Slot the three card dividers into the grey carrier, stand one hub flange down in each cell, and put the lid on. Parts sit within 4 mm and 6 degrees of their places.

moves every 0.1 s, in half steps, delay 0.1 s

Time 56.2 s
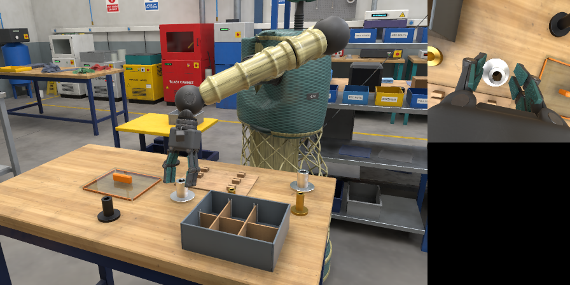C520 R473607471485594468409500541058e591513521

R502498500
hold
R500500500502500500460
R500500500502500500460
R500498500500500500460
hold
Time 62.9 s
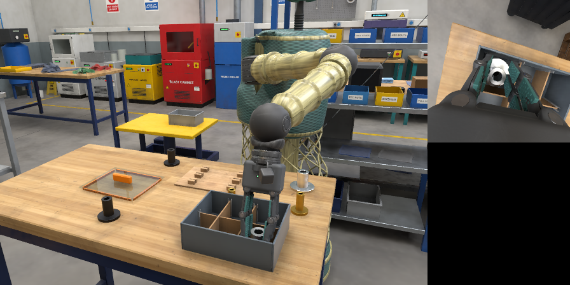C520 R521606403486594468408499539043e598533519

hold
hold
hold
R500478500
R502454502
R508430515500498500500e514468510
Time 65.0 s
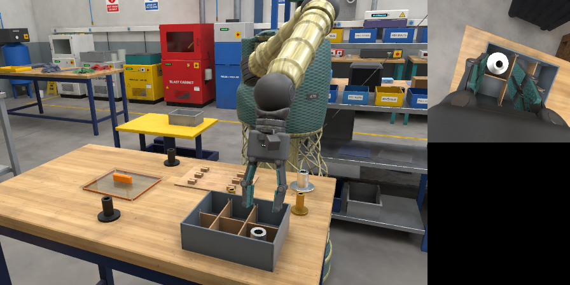C520 R526591413488594468406500535058e586486532

R558486600502486500500
R555496597502488500500
R553500595502488500500e528436563
R555498597504486499500
R555496597504486499500
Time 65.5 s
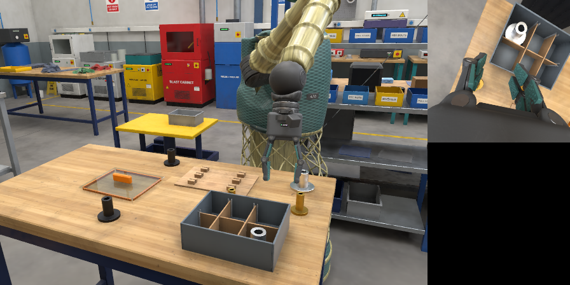C520 R542588439492594466403500522058e595467550

R555500595502488500500
R552504591502488498500
R550506589504488497500e501454559
R547508584504488499500
R544512576502488500500
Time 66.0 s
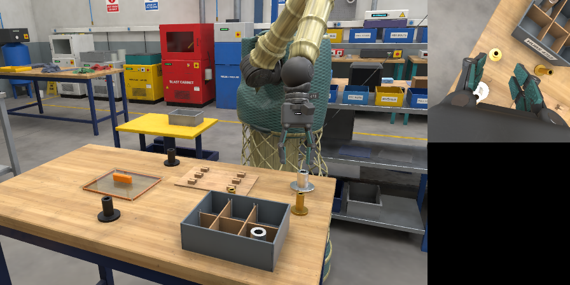C520 R556589465497594467401500510058e598454567

R541518569502490500500
R533528560502492500500
R525534547502494500500
R514532528
R506526511
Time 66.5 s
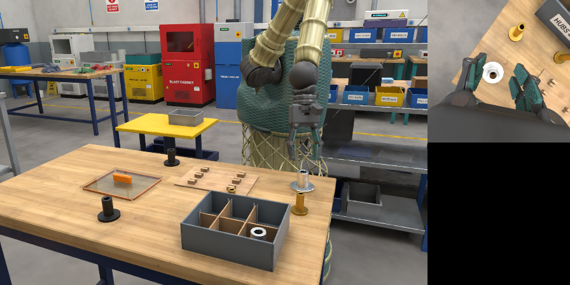C520 R565596481499594467400499502058e595450572

R503514504
R500504502
hold
hold
hold
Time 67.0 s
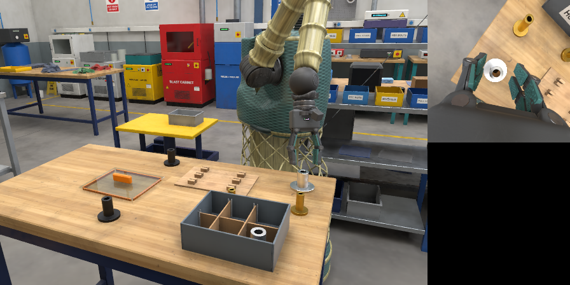C520 R566598481499595467400500502058e594450570

hold
R500502500
R500512500
R500522500
R500530500e462502474
R502532502e457502470
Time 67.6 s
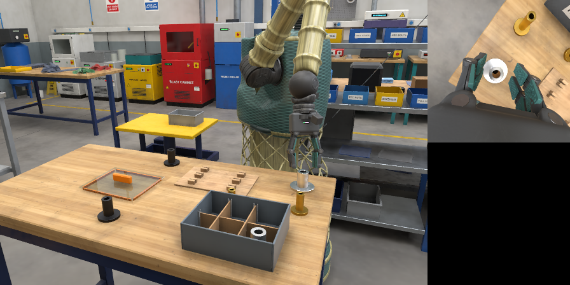C520 R566603481499595468400500502058e589451567

R500526502500498498500e470506476
R500518502e481506485
R502508502500500500500e491504493
Re498500498
hold
